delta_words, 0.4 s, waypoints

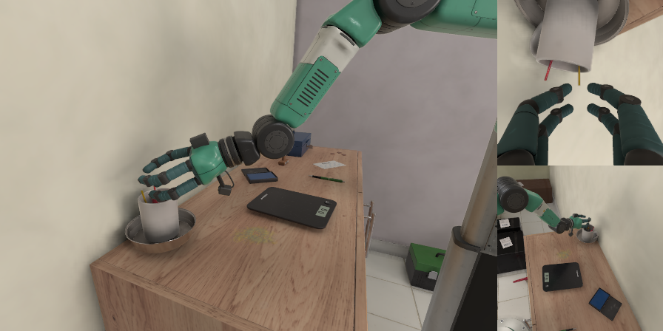R -188 180 444, -93 35 -8, 14 17 -97, 22, tips 18 -19 146, 18 19 146, -18 19 147, -18 -19 147. Camera 337, 0 31 95, 100 -1 0

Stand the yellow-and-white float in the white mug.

R right 75 up 42 away 7 open 1t500500500i500500500m500500500r500500500
